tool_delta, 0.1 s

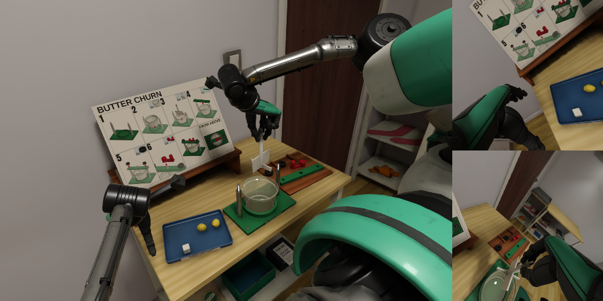R 72 349 638, 3 100 4, 74 -5 67, 4, tips 15 36 124, 24 54 125, 6 56 125, -10 42 59, -22 40 54. L -240 476 412, 0 100 0, 60 0 -80, 96, tips 15 12 123, 21 -106 124, 4 -106 125, -13 -107 122, -28 -104 102. Base. Camera 601, -4 52 85, 100 8 0

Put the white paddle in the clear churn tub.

R485475540500499515496t499505498i499498499m500497499r500499501l500500500 L500499500
